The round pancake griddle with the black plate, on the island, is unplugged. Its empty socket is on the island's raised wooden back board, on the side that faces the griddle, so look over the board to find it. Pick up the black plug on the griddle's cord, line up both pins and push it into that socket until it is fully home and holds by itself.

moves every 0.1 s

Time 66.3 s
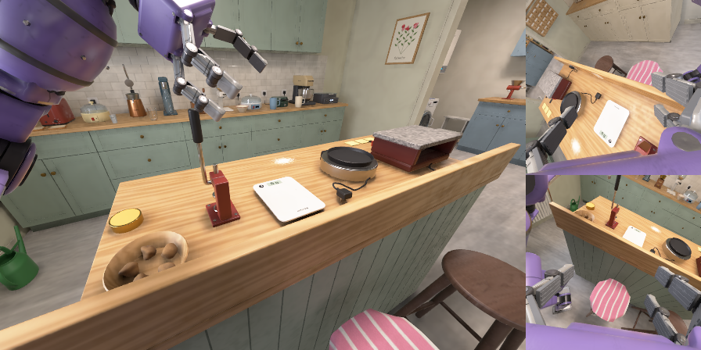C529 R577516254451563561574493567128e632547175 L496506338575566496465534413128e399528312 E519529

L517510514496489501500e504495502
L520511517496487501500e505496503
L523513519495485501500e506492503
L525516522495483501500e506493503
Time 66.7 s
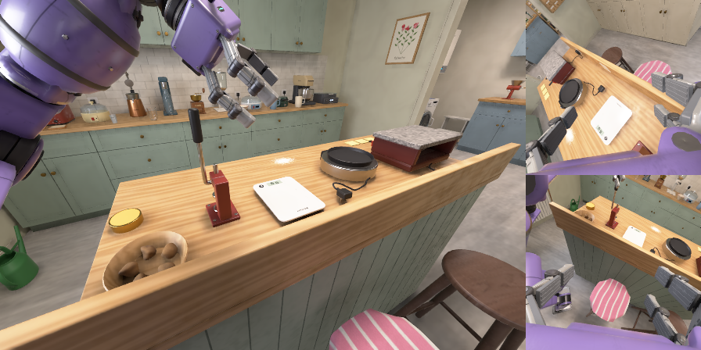C529 R577516254451563561574493567128e632547176 L505512346573568507484527405128e402525313 E519529

L526518524496481500500e507491503
L526519525496480500500e507491503
L526520524497480498500e509488503
L527521524497480497500e509489503
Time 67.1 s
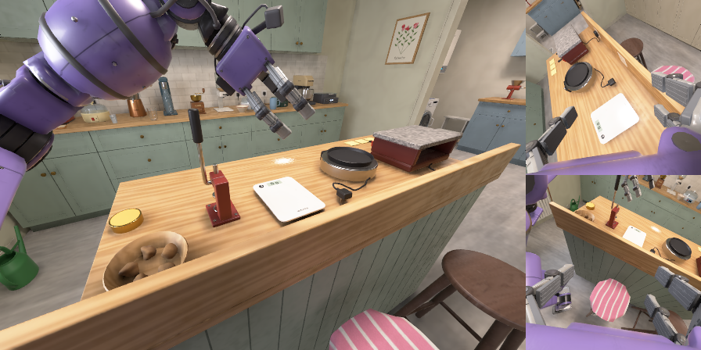C529 R577516254451563561574493567128e632547175 L517521357569568524513520403128e406521315 E519529

L526521523498480496500e508488502
L524520522499481495500e507487501
L523520519500483494500e507488501
L521519516500485492500e507487500
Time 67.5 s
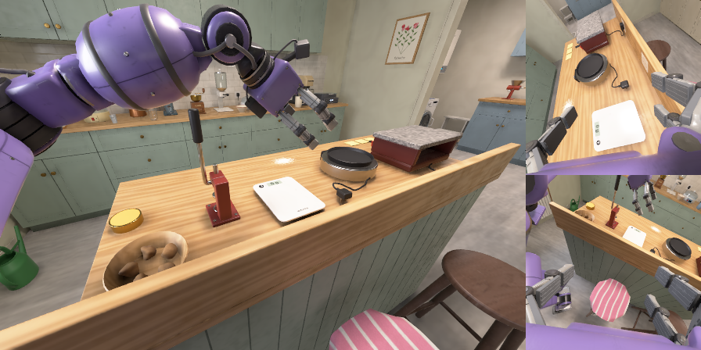C529 R577516254451563561574493567128e632547175 L528530366565564541541516410128e410516316 E519529

L520519513500487492500e506486499
L518518510500490492500e506484498
L516518506499492491500e506485498
L513518502499494491500e505486497
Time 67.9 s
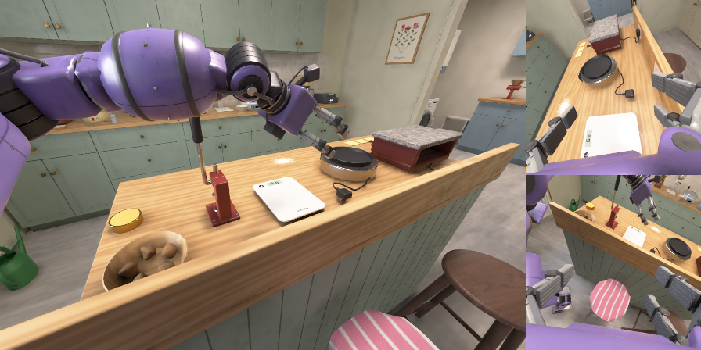C529 R577516254451563561574493567128e631547175 L536538370566556550555509417128e413509316 E519529

L510519499498496492500e504487497
L508518497497497493500e505487497
L506517495497498493500e504487496
L504518493497499494500e503489496
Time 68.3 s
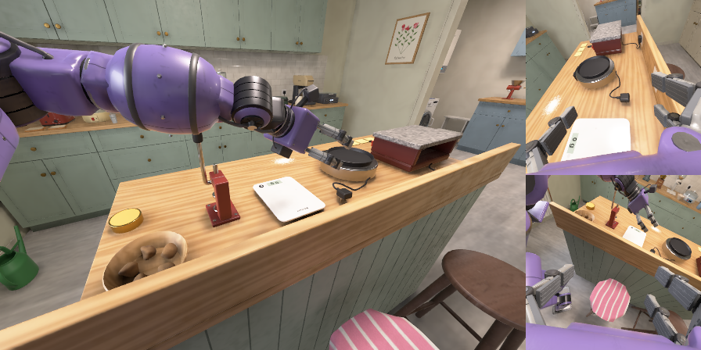C529 R577516254451563561574493567128e631547175 L539546368570550551559499420128e415503314 E519529

L503516492496501496500e502491497
L501515492495501497500e502491497
L499513493495501497500e502490496
L499511493496501498500e501491496
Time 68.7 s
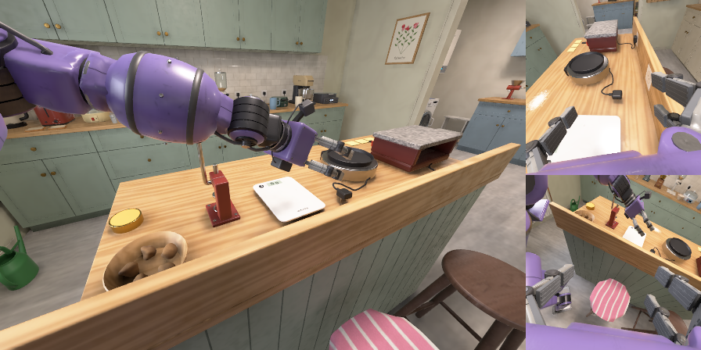C529 R577516254451563561574493567128e632547175 L539552365573550546558490419128e416499313 E519529

L499509494497500498500e501494497
L499507496498500499500e501496498
L499504498e500497499
L500501499499500500500
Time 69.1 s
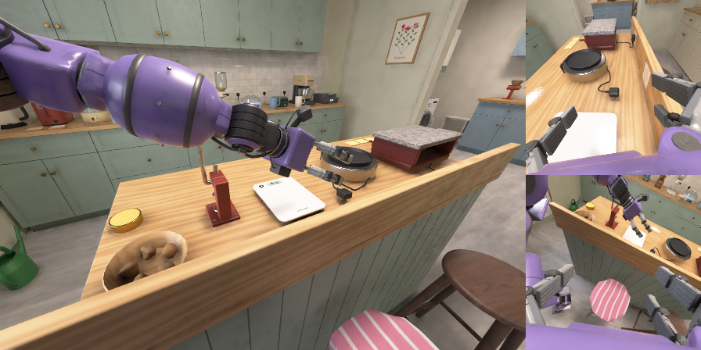C529 R577516254451563561574493567128e632547176 L539554363574550545558487419128e416498312 E519529

hold
hold
hold
L503504503499500500493
L507509506498500500475
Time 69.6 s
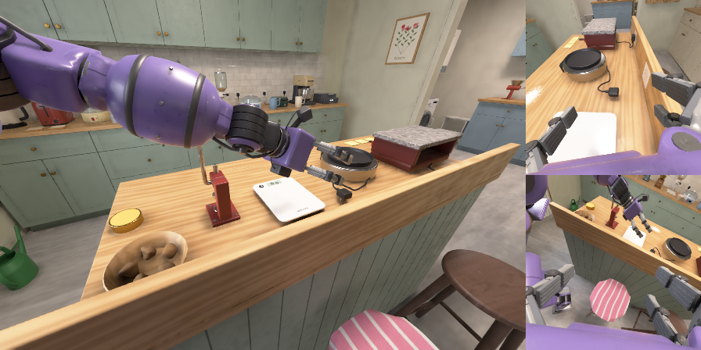C529 R577516254451563561574493567128e632547176 L540555364574550545558486419128e417498313 E519529

L514517510497500499500
L519523514496499499460
L523528517495499499461
L525529519495499499460
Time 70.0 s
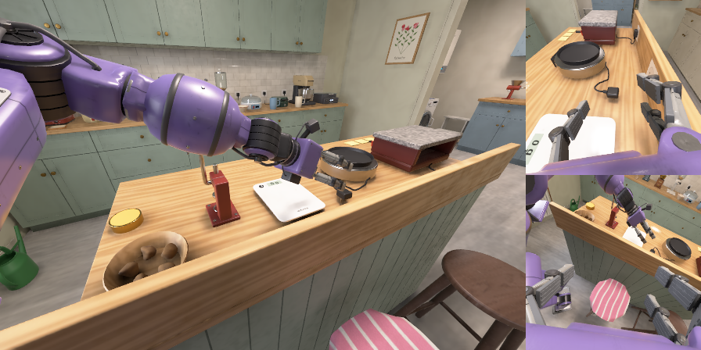C529 R577516254451563561574492567128e632547175 L547565369574552542558481421082e427503319 E519529

L523527518495499499500
L520524515496499498494
L515518511497499499500
L509512508498499499500
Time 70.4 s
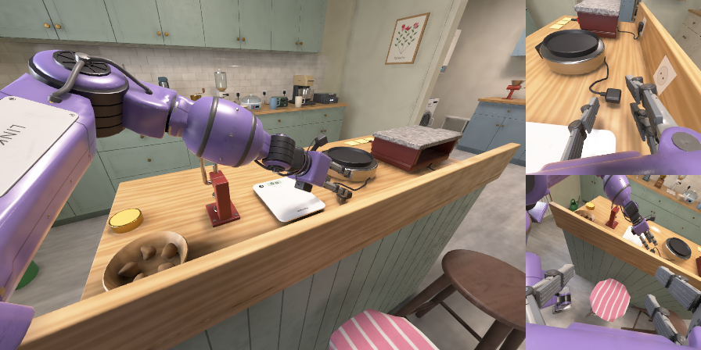C529 R577516254451563561574493567128e632547175 L556576376574554539559474423056e438509325 E519529

L504504504
L501501500500500500500
hold
hold
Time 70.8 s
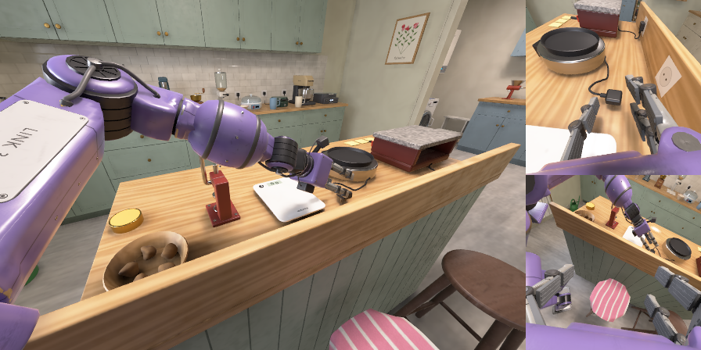C529 R577516254451563561574493567128e632547175 L558577377575554539559474424056e439510326 E519529

L503503502
L506506504e508502502
L509510506e512506504
L511512507e513510505
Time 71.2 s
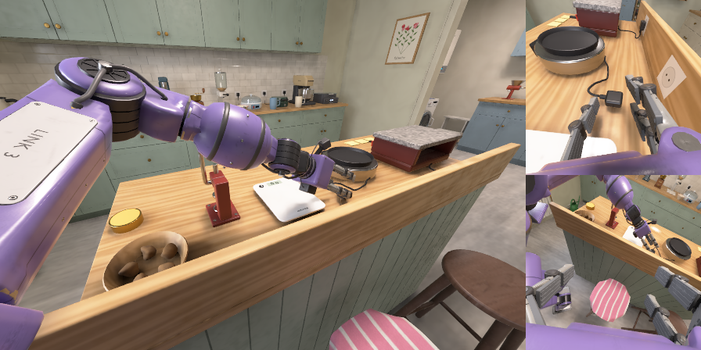C529 R577516254451563561574493567128e632547175 L560579378575554539559474424056e442512327 E519529

L511512506e513511505
L509509505e511509504
L507506503e508507503
L505505503e506505502
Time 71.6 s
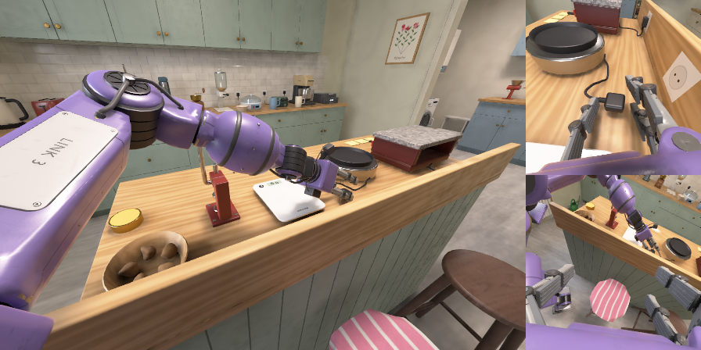C529 R577516254451563561574493567128e631547175 L564583381574554539559474424056e447515328 E519529

L504502502
hold
hold
hold
hold
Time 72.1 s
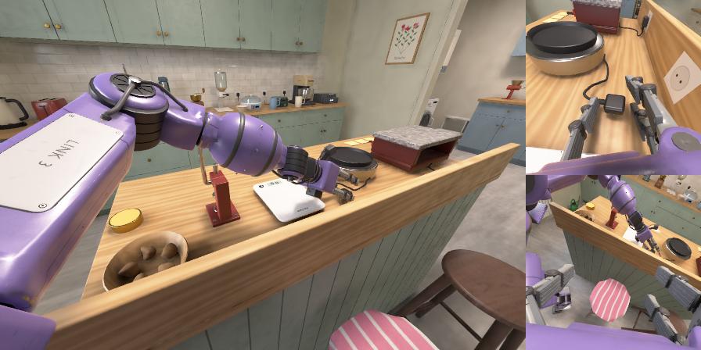C529 R577516254451563561574493567128e632547175 L565584381575554539559474424056e448516328 E519529

L500501500500500500460
L500501500500500500460
L500500500500500500460
L500500500500500500460
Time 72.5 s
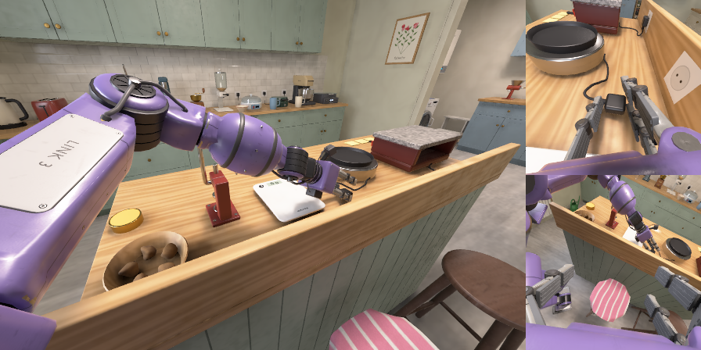C529 R577516254451563561574493567128e632547175 L565584381575554539559474424040e448516328 E519529

L500500500500500500460
hold
hold
hold
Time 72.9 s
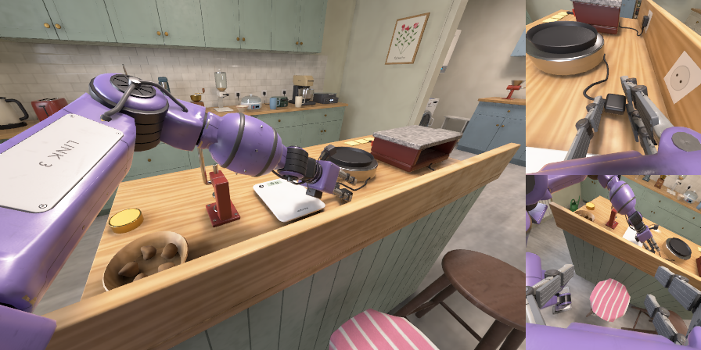C529 R577516254451563561574493567128e632547175 L565584381575554539559474424039e448516328 E519529

L501496499497500499500
L502492498494500498500
L504488497490499496500
L506484497486499494500e539450481
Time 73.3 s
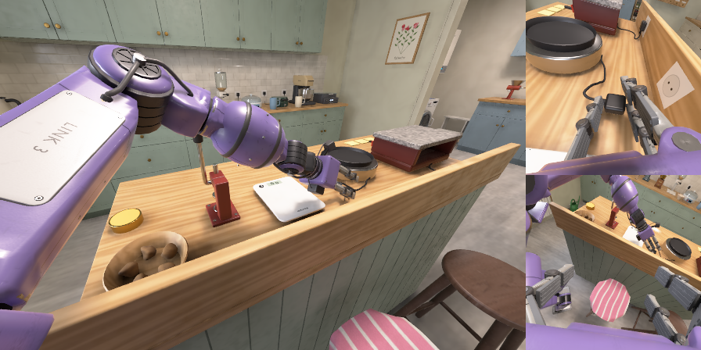C529 R577516254451563561574493567128e632547175 L567581380577554533558461428039e452508326 E519529

L505483500485499493500e542455480
L505487499484499493500e528477487
L507497497483499493500e514499498
L507503497483499493500e505511505
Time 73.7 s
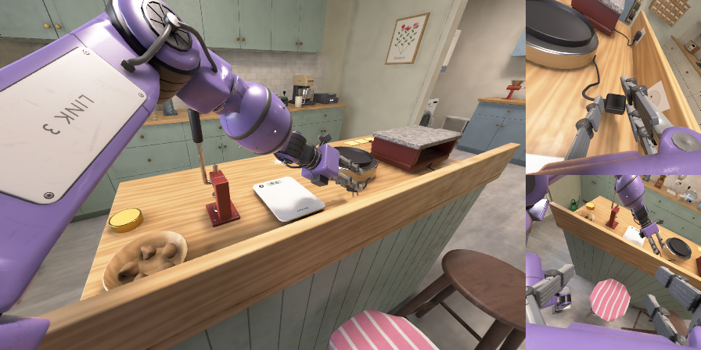C529 R577516254451563561574493567128e632547176 L569576379583552521553439441039e465496321 E519529

L508504497484499492500e500516508
L509504496484499492500e497520510
L509503496483500492500e494523510
L508503497483500492500e495523509
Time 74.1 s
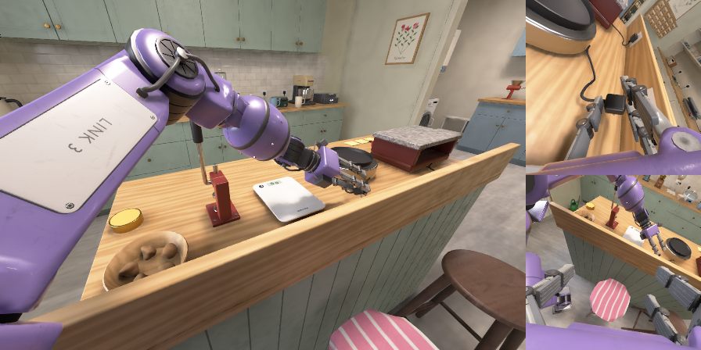C529 R577516254451563561574493567128e632547176 L573578378588546508545420460039e465504324 E519529

L507503498484499492500e496523509
L508503497484499492500e500522508
L508504496483499492500
L509503497483499492500
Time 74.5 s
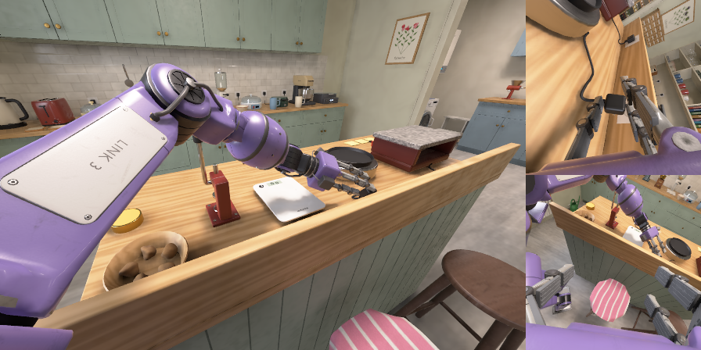C529 R577516254451563561574493567128e632547175 L576579376593536499536408483039e465513327 E519529

L509502497484499492500
L509503496484500492500
L508503497484500492500
L509503498484499492500
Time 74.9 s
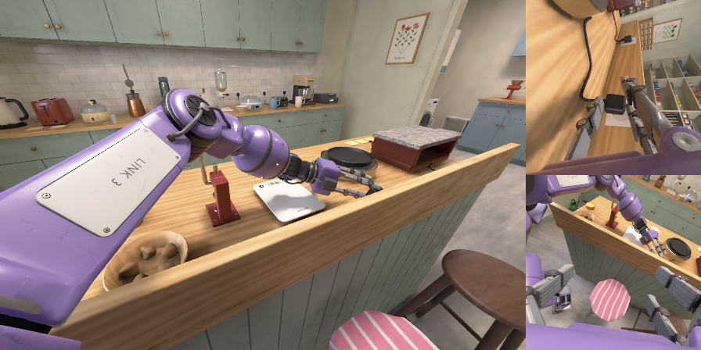C529 R577516254451563561574493567128e632547175 L580580375597524492525403508039e468522329 E519529

L509503497484499492500
L508503497484499492500
L506502498487499494500
L504502498492500496500
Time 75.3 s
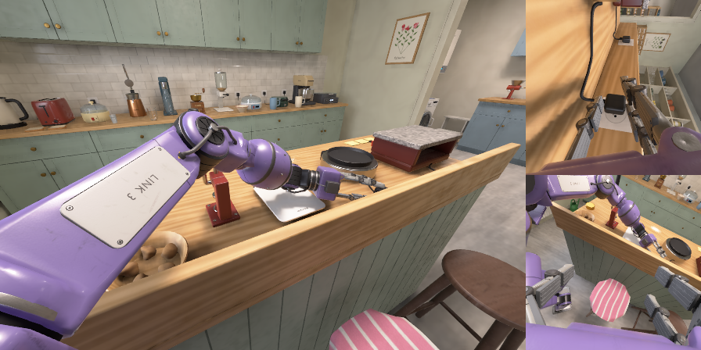C529 R577516254451563561574493567128e632547175 L583582374599512489515405529039e470530330 E519529

L502500499496500497500
hold
hold
L502499496
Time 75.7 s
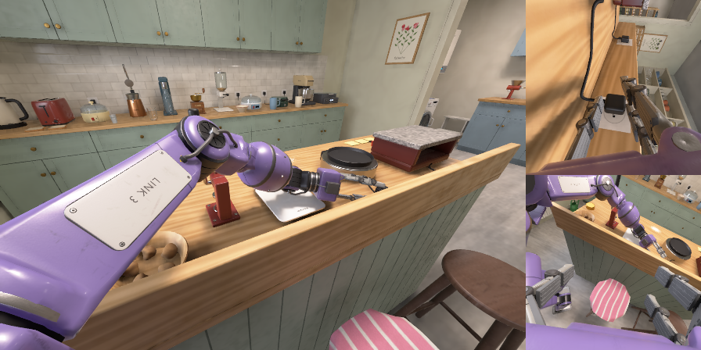C529 R577516254451563561574493567128e632547175 L584582373599510489513406531039e471532330 E519529

L505498493501500498500
L505498494
L502500496
L501500496
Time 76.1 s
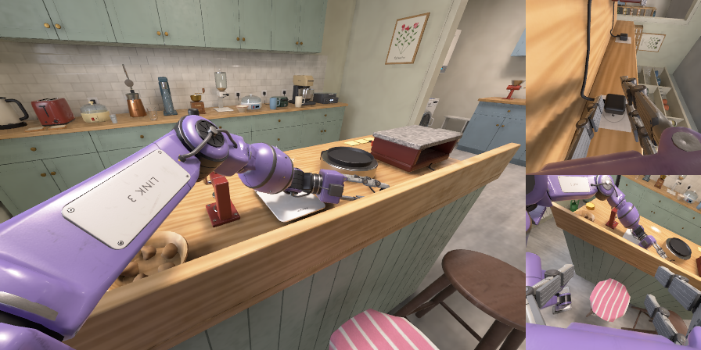C529 R577516254451563561574493567128e632547175 L585581371599509489512405530039e470532330 E519529

L502500495
L503499495
L503499495
hold
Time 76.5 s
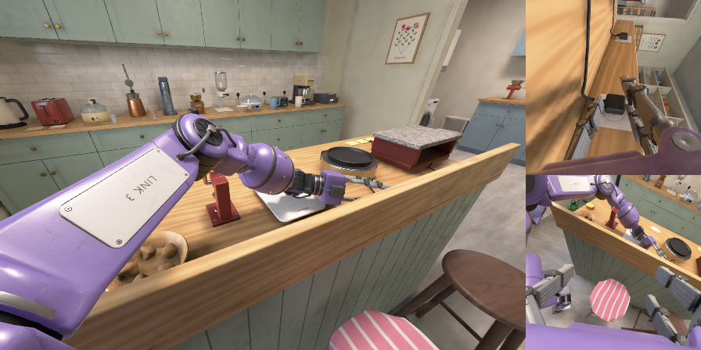C529 R577516254451563561574493567128e632547175 L586581370599509490512405530039e470531330 E519529

L502499496
hold
hold
L504499493
L507499489
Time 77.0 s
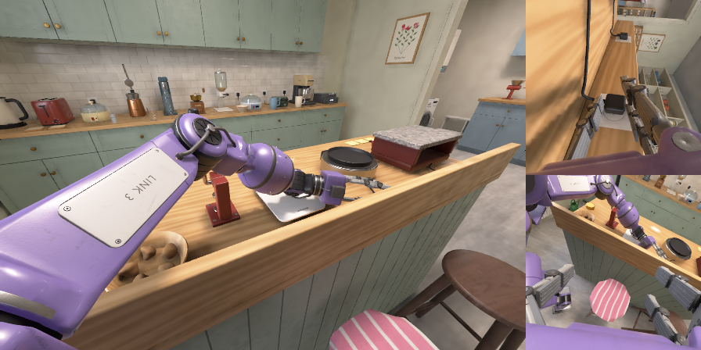C529 R577516254451563561574493567128e632547175 L586581369599509490511405530039e469531330 E519529

L509499487499502500500
L510499485499503500500
L511499485499503500500
L514498482499504500500
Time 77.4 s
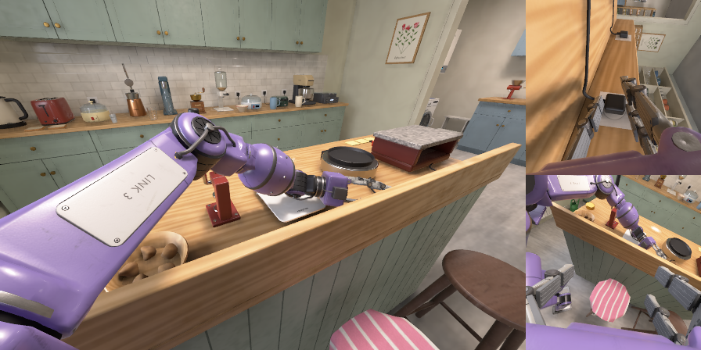C529 R577516254451563560574493567128e632547175 L587581367599509490511405530039e470531330 E519529

L516498479500505500500
L518498476
L520498473499505501500
L521497473499506501500
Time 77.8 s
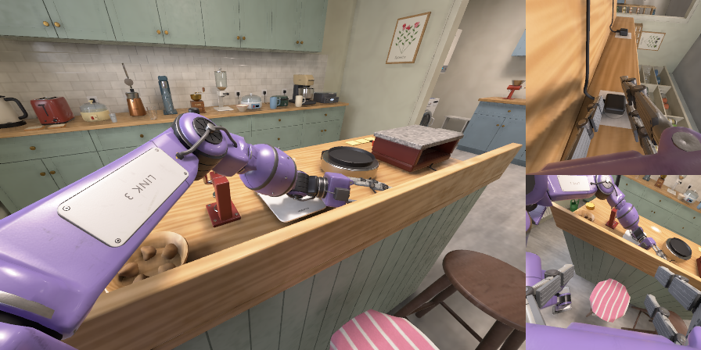C529 R577516254451563560574493567128e632547174 L588581366599508489511405530039e471531329 E519529

L521497473
hold
hold
L518497477
L515498481500504500500
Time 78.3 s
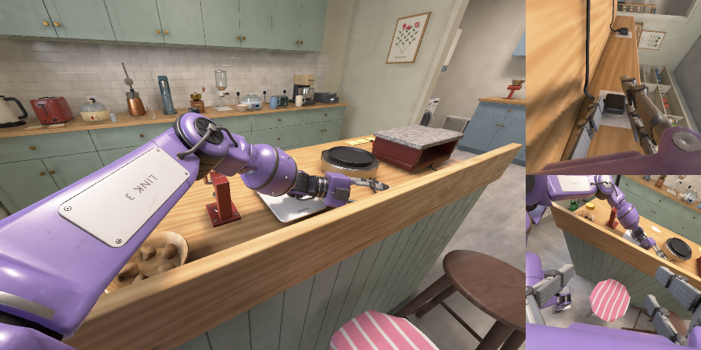C529 R577516254451563560574493567128e632547174 L588581366599508488512405530039e471531329 E519529

L510498488500503500500
L505499495500502500500
L501499499500501500500
L499500502500500500500
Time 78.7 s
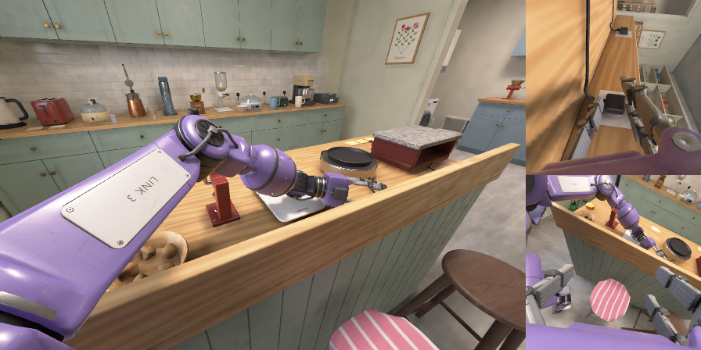C529 R577516254451563561574493567128e631547175 L587582367599508488511405530039e470532330 E519529

L498500503
hold
hold
L500500500
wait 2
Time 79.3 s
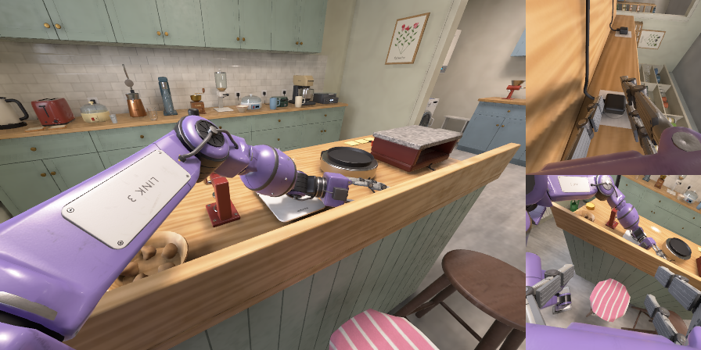C529 R577516254451563561574493567128e631547175 L587582367599508488511405530039e470532330 E519529

hold
L500500501500500500513
hold
hold
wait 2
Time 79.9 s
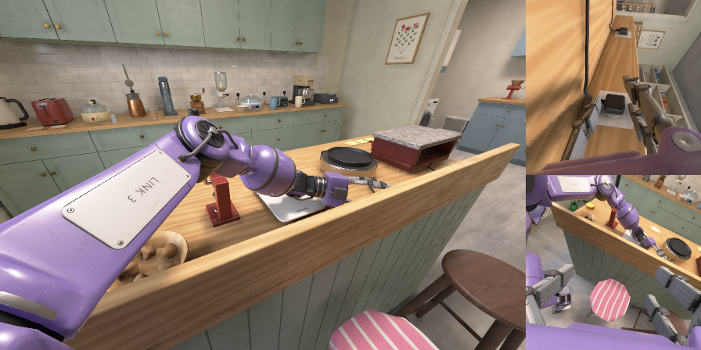C529 R577516254451563561574493567128e632547175 L587582367599508488511405530052e470532330 E519529

L500501499
L497500501500500500511
L492498507
L488492514500500501531
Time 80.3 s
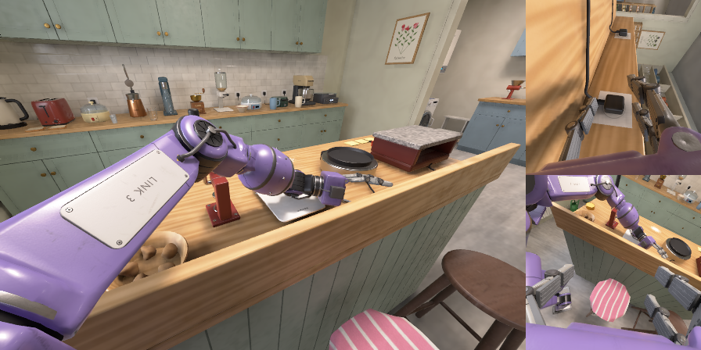C529 R577516254451563561574493567128e632547175 L585581369599508488511405530065e470532330 E519529

L488478519
L491466521500500500540
L493462521500500500530
L494466519500500500522
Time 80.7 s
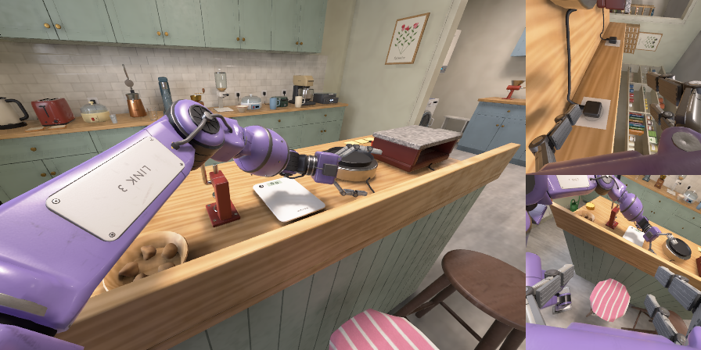C529 R577516254451563561574493567128e632547176 L581567378599508488512405530119e469526330 E519529

L496476514
L498486509
L500494503
hold
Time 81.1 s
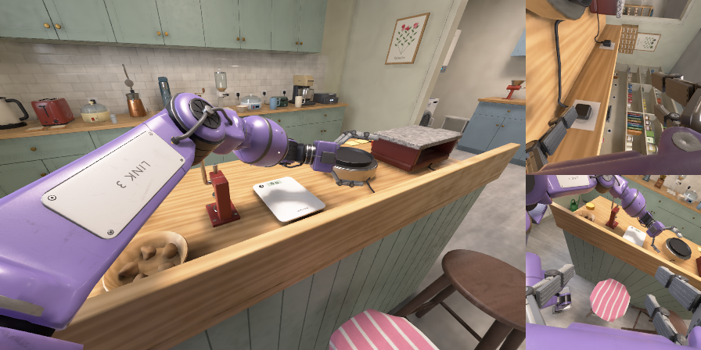C529 R577516254451563561574493567128e632547175 L580561381599508488512405530128e470523329 E519529

L500500500
hold
hold
hold
hold
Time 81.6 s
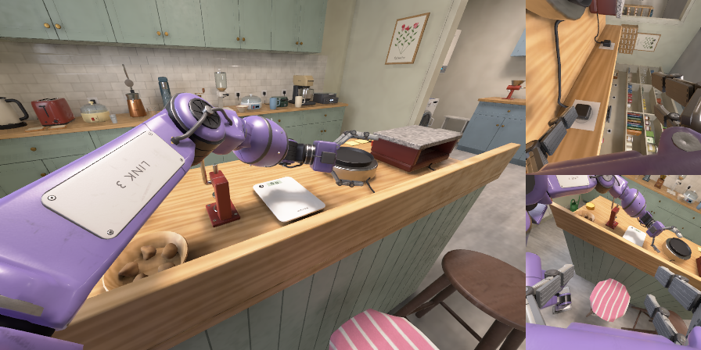C529 R577516254451563561574493567128e632547175 L580561382599508488512405530128e470523329 E519529

hold
hold
hold
hold
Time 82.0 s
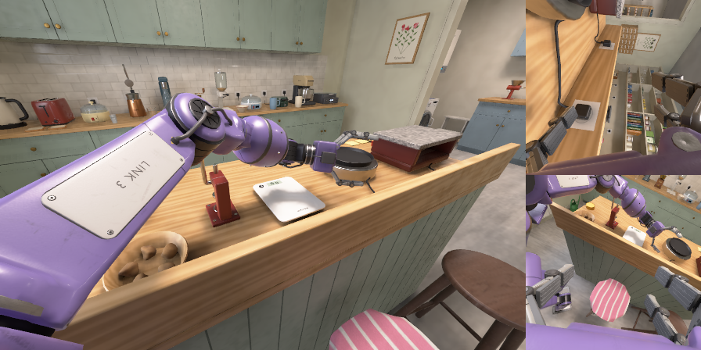C529 R577516254451563561574493567128e632547175 L580561382599508488512405530128e470523329 E519529

done
